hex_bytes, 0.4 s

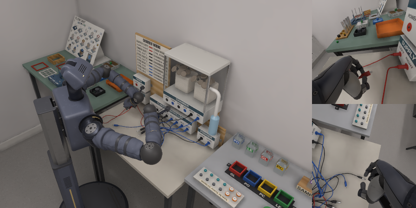R 3 1103 1151, -13 78 61, 38 61 -69, 9, tips 18 30 106, 18 64 108, 7 43 74, -10 40 66, -22 39 60. L -173 1262 1601, 14 93 33, 92 0 -38, 1, tips 19 -35 105, 19 -57 107, 7 -45 62, -10 -44 56, -22 -42 50. Base. Camera 2133, 1 61 79, 100 -1 0

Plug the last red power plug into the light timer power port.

800800800800800800E728008008008008008008008008008008008008008008005DA8949D087E7DC6AAFFF8077E37D980E8197CE800800800800800800800800800800800800
